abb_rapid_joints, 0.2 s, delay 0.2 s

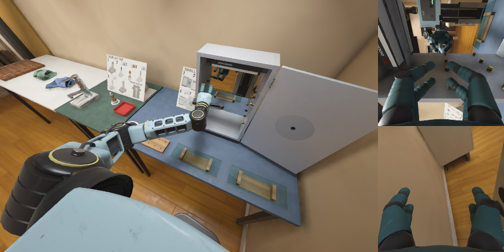R joints -10 5 -34 33 18 -87 -51, -76 -239 616, -89 -22 -40, -1 89 -46, 112, tips 19 -66 131, 19 66 131, -19 66 131, -19 -66 131. L joints 37 40 -53 105 145 64 -97, 647 234 1114, 97 25 0, 0 0 -100, 21, tips 19 19 131, 19 -19 131, -19 -19 131, -19 20 131. Torso joints 782. Base. Camera 119 39 1479, 56 33 -76, 50 -87 0
T_ROB_R: MoveAbsJ [-9.5,5.3,-34.2,33.2,18.4,-87.0,-51.2], vmax, fine, tool0;
T_ROB_R: g_MoveTo 111.7;
T_ROB_R: Set_thumb [18.6,-65.9,131.2];
T_ROB_R: Set_index [18.6,65.7,131.2];
T_ROB_R: Set_middle [-18.6,65.7,131.2];
T_ROB_R: Set_ring [-18.6,-65.7,131.2];
T_ROB_L: MoveAbsJ [36.6,39.9,-52.9,104.8,145.5,64.3,-96.7], vmax, fine, tool0;
T_ROB_L: g_MoveTo 21.5;
T_ROB_L: Set_thumb [18.6,19.0,131.1];
T_ROB_L: Set_index [18.6,-18.7,131.2];
T_ROB_L: Set_middle [-18.6,-19.1,131.0];
T_ROB_L: Set_ring [-18.6,19.8,131.2];
Set_torso [782.0];
Set_base [0.0,0.0,0.0];

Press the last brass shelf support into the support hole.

T_ROB_R: MoveAbsJ [-10.0,5.3,-34.2,34.2,18.2,-87.6,-50.5], vmax, fine, tool0;
T_ROB_L: MoveAbsJ [36.0,44.2,-52.2,105.9,146.7,62.7,-94.6], vmax, fine, tool0;
T_ROB_L: g_MoveTo 21.2;
T_ROB_L: Set_thumb [18.7,18.2,131.2];
T_ROB_L: Set_index [18.6,-18.0,131.2];
T_ROB_L: Set_middle [-18.6,-19.0,130.9];
T_ROB_L: Set_ring [-18.6,18.6,131.1];
Set_base [0.1,-0.4,-0.1];
